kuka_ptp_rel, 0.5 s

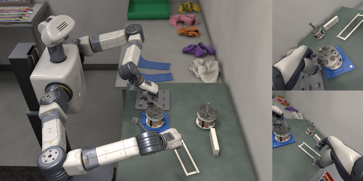R joints 107 76 -96 87 125 -62 -23, 559 -374 183, 0 31 -95, 82 54 18, 38, tips 14 20 125, 24 73 125, 6 73 125, -10 40 66, -22 39 60. L joints 100 11 -91 108 63 -94 99, 490 -56 112, 0 0 -100, -100 -6 0, 3, tips 16 -35 124, 17 -61 125, 6 -45 62, -10 -43 56, -22 -42 51. Torso joints 617. Camera 495 -1082 1069, -6 76 -65, 100 4 -4

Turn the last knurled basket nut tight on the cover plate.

R: PTP_REL {A1 -0.02, A2 -0.02, A3 0.00, A4 -0.05, A5 0.03, A6 0.00, A7 -0.04}
L: PTP_REL {A1 -0.12, A2 0.28, A3 -0.07, A4 0.26, A5 -0.34, A6 0.65, A7 -0.90}
L: GRIP(0.0)
